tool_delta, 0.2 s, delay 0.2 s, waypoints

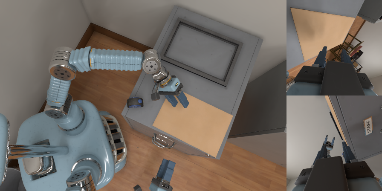R 90 905 -59, 38 6 93, -27 96 5, 52. L 140 865 178, 54 64 -55, 65 -73 -21, 48. Camera 961, -1 97 24, 100 1 0

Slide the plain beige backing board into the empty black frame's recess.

R528519517506506477500 L498528578510513524500
